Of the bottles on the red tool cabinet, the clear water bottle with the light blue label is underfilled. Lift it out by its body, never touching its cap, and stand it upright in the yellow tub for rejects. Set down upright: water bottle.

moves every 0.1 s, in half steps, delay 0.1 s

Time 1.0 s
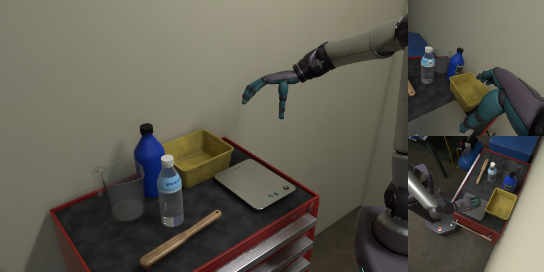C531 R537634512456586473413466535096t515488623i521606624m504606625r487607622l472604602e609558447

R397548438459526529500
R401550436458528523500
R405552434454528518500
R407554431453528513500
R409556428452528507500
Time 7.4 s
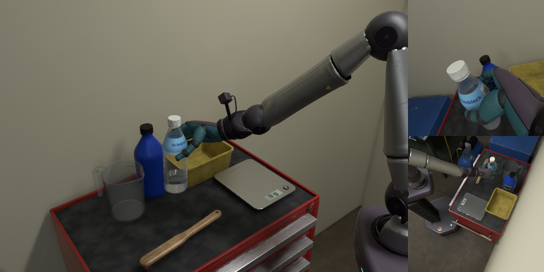C531 R479639473424548456450500587054t515512624i521580625m504583625r487581622l472577609e595560448

R560496610502520497500
R552496614502520497500
R540498617500520497500
R528498620500520497500
R512498621500520497500e503526552
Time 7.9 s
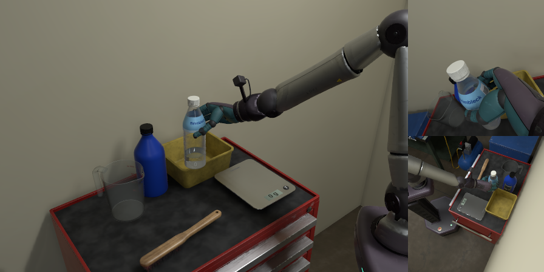C531 R490638499419550469464501593054t515512624i521580625m504583625r487581622l472577609e603561452

R501500623502520497500e495532556
R492516614502520497500e475534551
R490538600502520497500e451532539
R494564565501516498500
R497582535
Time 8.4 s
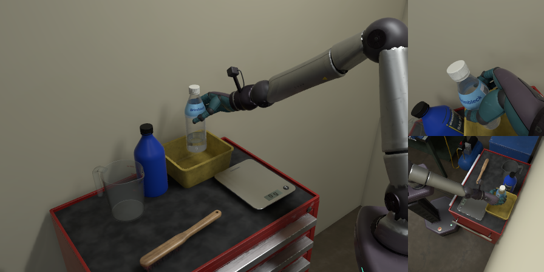C531 R490643525417552481479501598054t515512624i521580625m504583625r487581622l472577609e600568464

R500584510
R502576501t502515499i499493500m501493499r501497499
R504562498
R502550497500502500500
R502536497e482516511
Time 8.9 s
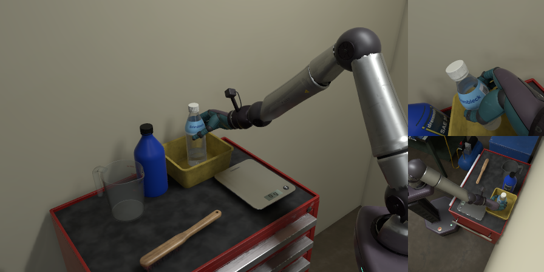C531 R489660528416552484481500598054t516512625i521580625m504582625r488581621l472577609e587574467

R502524497
hold
hold
R501498498t500516498m500494499
hold
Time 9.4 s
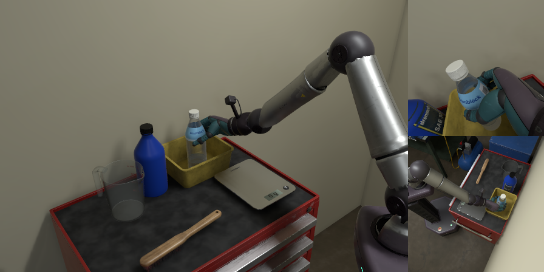C531 R489664528416552484482501598054t516512625i520580625m504582625r488580621l472577609e584576469

hold
R502500497
R502504497
R502508497
R501498498t499515498r500498500
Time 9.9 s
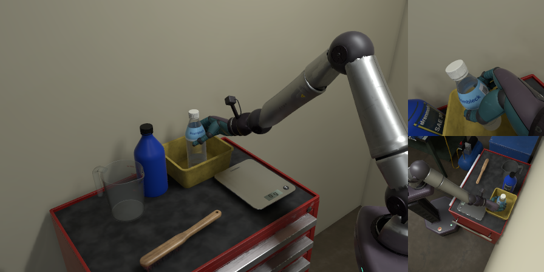C531 R489665528416552484482500598054t516512625i521580625m504582625r488580621l472577609e584576469

hold
hold
hold
hold
hold
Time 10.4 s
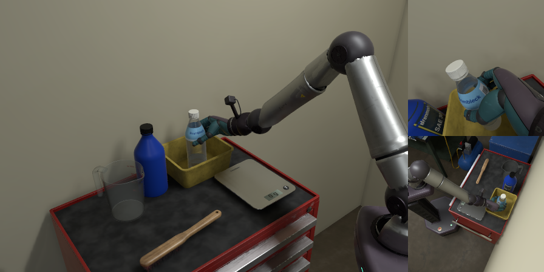C531 R489664528416552484482501598054t516512624i520580625m504582625r488581621l472577609e584576469

Rt498514499i500494500
Rt499506500i500497500m500497500r500499500
Rt500499500i500501500m500501500r500501500
Rt500498500i500503500m500503500r500503500l500503500
Rt500496500i500505500m500505500r500505500l500505500
